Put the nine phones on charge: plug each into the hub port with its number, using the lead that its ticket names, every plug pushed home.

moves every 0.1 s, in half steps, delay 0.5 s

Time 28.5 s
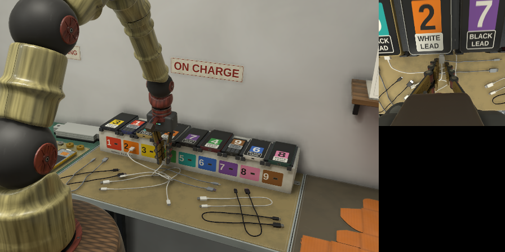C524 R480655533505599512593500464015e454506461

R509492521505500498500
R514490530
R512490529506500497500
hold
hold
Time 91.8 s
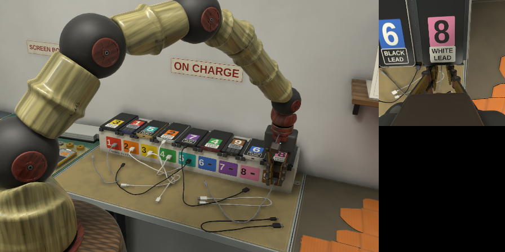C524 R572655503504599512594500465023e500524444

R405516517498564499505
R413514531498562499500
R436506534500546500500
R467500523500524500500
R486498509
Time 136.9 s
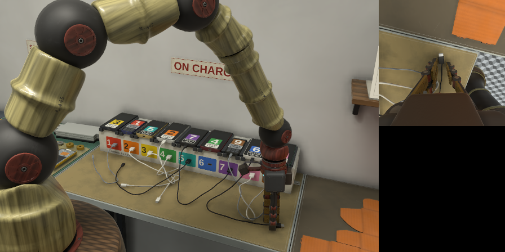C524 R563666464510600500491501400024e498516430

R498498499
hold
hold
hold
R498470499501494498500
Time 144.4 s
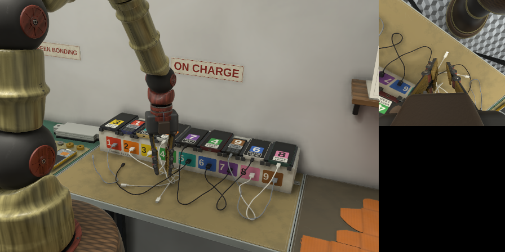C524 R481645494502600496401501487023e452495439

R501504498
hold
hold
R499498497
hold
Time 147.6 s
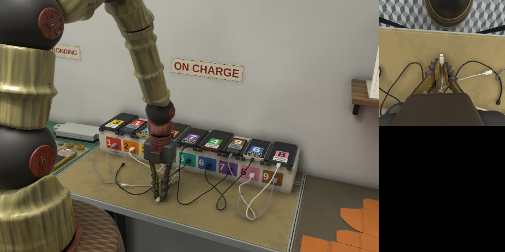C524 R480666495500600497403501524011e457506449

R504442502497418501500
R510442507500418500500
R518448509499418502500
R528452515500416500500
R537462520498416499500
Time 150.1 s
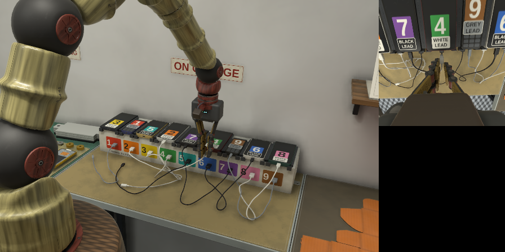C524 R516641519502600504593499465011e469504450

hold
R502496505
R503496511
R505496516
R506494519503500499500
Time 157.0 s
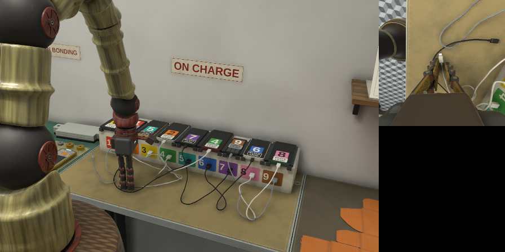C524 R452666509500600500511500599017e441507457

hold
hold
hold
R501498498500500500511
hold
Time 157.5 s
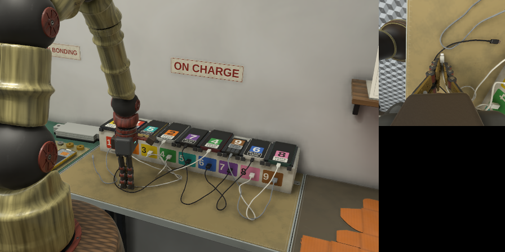C524 R452667509499600501511500599008e442507457

hold
hold
hold
hold
hold
hold
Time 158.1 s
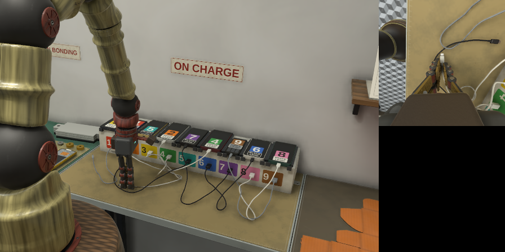C524 R452666509499600501511500599009e442507457

R498500499
R496500500
R493500501
hold
hold
hold
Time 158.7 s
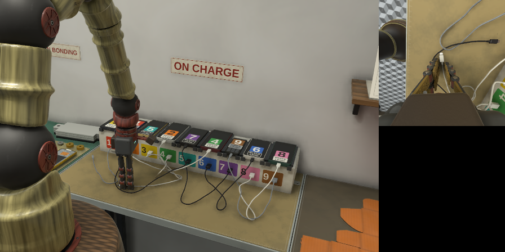C524 R452666509499600501511500599018e441507457

R499500497502500501491
R499500497502500501491
R499500497500500500491
hold
hold
R500498496502500501485
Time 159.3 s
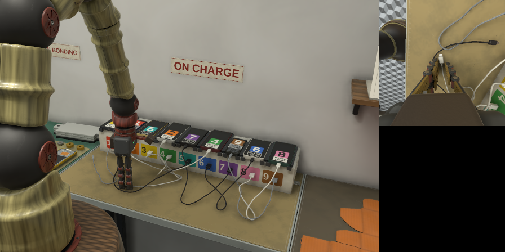C524 R451666510500600500511500599018e441507457

hold
hold
R501498498
hold
hold
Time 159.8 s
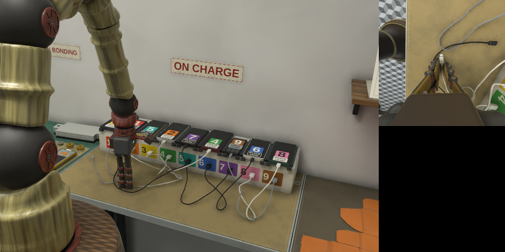C524 R451666510500600500511500599012e441507457

hold
hold
hold
R501476498499510502500
R501450498499522502500
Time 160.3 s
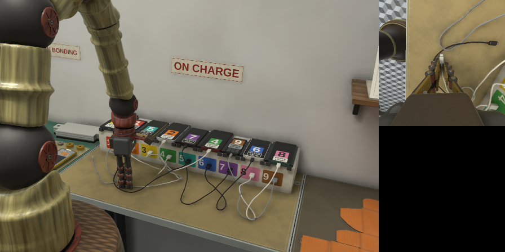C524 R451666510500600501511499599011e441507457

R499422502500544500500
R494410506500564500500
R480418528501578503500
R464434551501580503500
R452458569499580502500
R447470578499580502500
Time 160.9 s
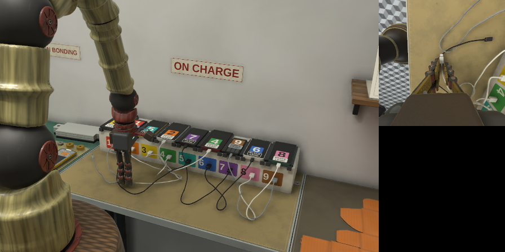C524 R451659510499600501526499597011e440502452

R445482577501580503500
R443484578504580502500
R443486576504580502500
R445486577502580501500
R449490579502580501500
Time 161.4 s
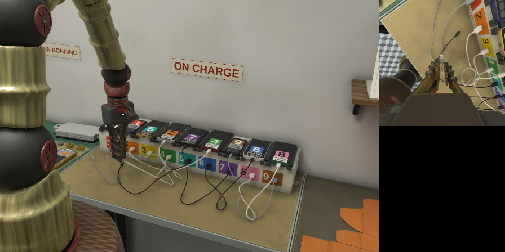C524 R442644523499600501581500559011e434497452

R451492578503578499500
R461492570504560500500
R473492556504536502500
R488492532502516501500
R500494513
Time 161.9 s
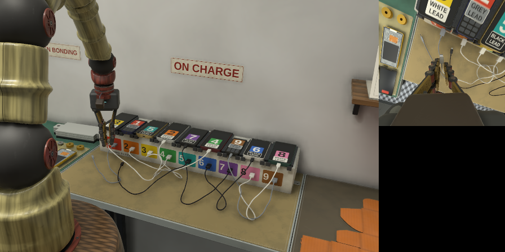C524 R428641543501600503600500494011e427503462

hold
R503496499502500501500
hold
hold
hold
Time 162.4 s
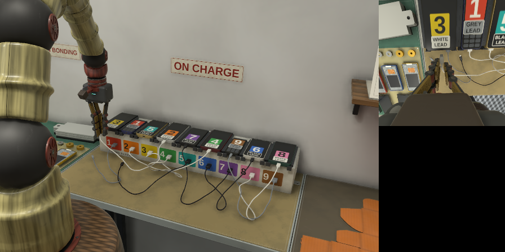C524 R421641555502600503594499465011e424509468

R503496504
R505496512
R507496517
R508494520503500499500
R507494517
R508492518505500498500
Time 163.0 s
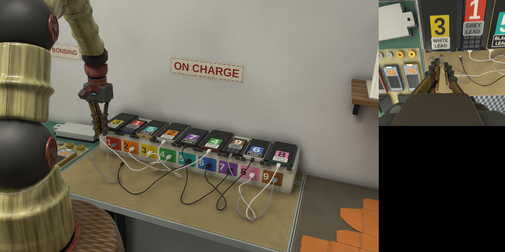C524 R421641556502600504594500465011e424509468

R507492517
hold
hold
R502494505504500500500
R501496498502500501510
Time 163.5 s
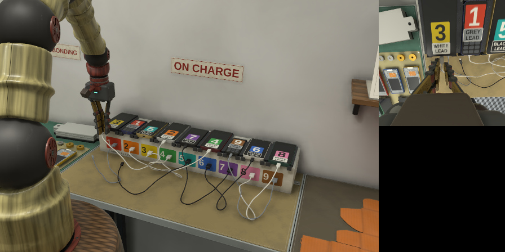C524 R423641559502600504594499465011e424511471

R500498496500500500508
hold
hold
hold
hold
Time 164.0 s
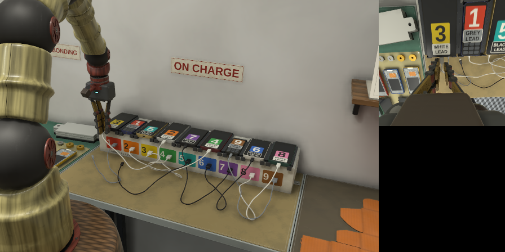C524 R423641559502600503594500465011e424511471

R500492496
R498478487
R498468478
R512472465500496500500
R532488453499488502500
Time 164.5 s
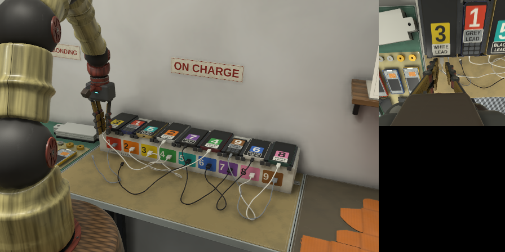C524 R423641559502600503594499465019e424511471

R567500447496476503500
R591506449496464503500
R582522465495466502500
R553534485497476501500
R521530500498488499500
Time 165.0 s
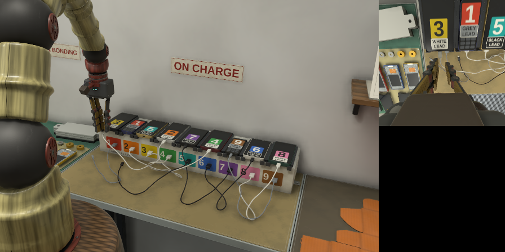C524 R424637553502600503595499468019e425506465

R506514501
hold
hold
hold
hold
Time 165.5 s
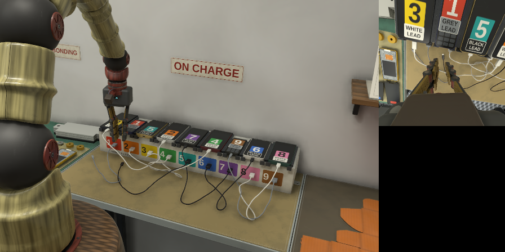C524 R440643547500600501600500490019e433507465

hold
R501498498
R502500496
R503514495
R501530494
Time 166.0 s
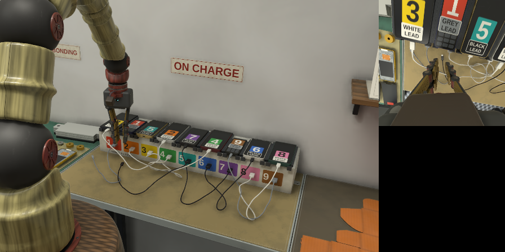C524 R440643547500600501600500490019e433507465

R501546489
R501554485500498500500
R503556477
R504554475
R502554479
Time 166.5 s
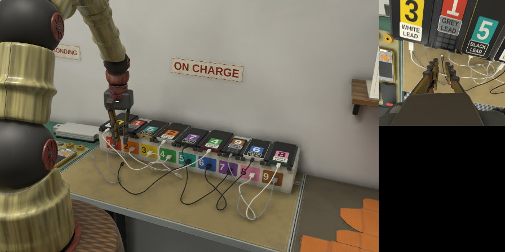C524 R440646546500600501600500490019e433508467

R501552485
R501536494
R502518496
R501502498
R502500496502500501491
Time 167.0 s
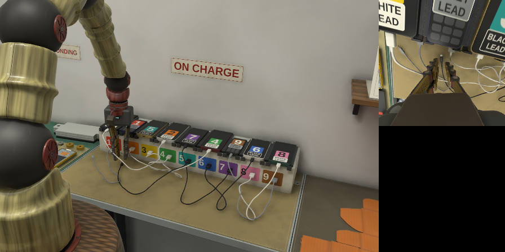C524 R440661542500600500600500491019e434515470

R502500496502500501491
R502500496500500500491
hold
hold
R500500496500498500483
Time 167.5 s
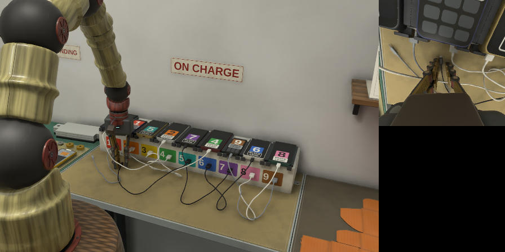C524 R440666542500600501600500491019e434518472

hold
hold
hold
hold
hold
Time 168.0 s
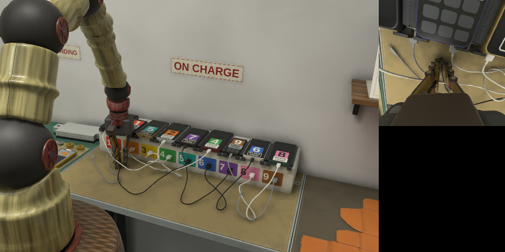C524 R440666542500600501600500492011e434518472

hold
R503476499502504501500
R504450500502508501500
R511414506503518499500
R519398503503526499500
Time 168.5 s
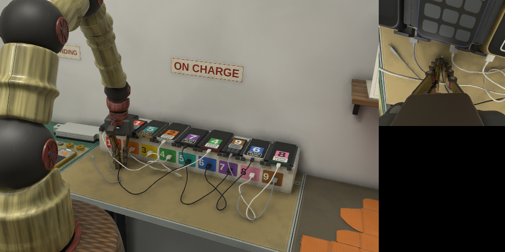C524 R440666542500600501600500492010e434518472

R545400497503532499500
R567418488503530499500
R574448492500522500500
R562470503500514500500
R536488510
R515494506
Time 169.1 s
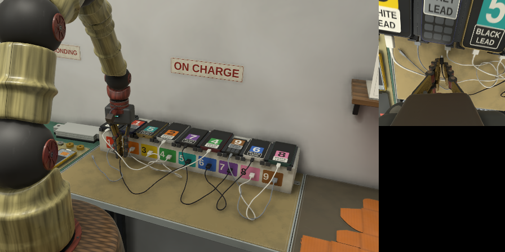C524 R443650543501600503598500478010e435507464

hold
hold
hold
hold
hold
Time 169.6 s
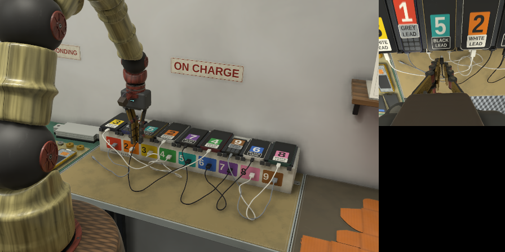C524 R457641543501600504594500465010e441504461

hold
R503496506
R504496514
R507496517503500499500
R507496517
